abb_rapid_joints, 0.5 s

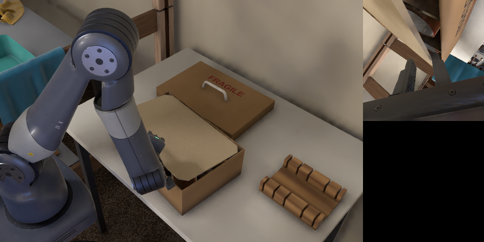R joints 49 44 123 72 68 -40, 364 -52 147, 54 72 -44, -68 6 -73, 28. Torso joints 480. Base. Camera -87 -653 914, 52 52 -68, 71 -70 0
MoveAbsJ [49.2,43.8,122.6,71.7,67.6,-40.4], vmax, fine, tool0;
g_MoveTo 28.1;
Set_torso [480.1];
Set_base [0.0,0.0,0.0];

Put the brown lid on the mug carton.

MoveAbsJ [51.3,38.8,124.9,67.1,68.1,-34.7], vmax, fine, tool0;
